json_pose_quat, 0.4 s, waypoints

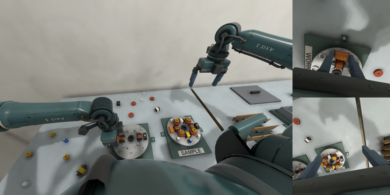R 380 -430 1023, 1 1 -100, -29 -96 -1, 110. L 341 29 857, 0 0 -100, 97 -23 0, 40. Base. Camera 107 -29 1298, 69 -26 -68, -35 -94 0
{"right": {"position": [0.380, -0.430, 1.023], "rotation": [0.005, -0.990, 0.144, -0.004], "gripper": 0.110}, "left": {"position": [0.341, 0.029, 0.857], "rotation": [0.000, -0.786, -0.619, -0.002], "gripper": 0.040}, "base": [0.000, 0.000, 0.000]}

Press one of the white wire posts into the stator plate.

{"right": {"rotation": [0.007, -0.990, 0.141, 0.000]}, "left": {"position": [0.341, 0.028, 0.865], "rotation": [0.001, -0.782, -0.624, 0.004], "gripper": 0.048}}
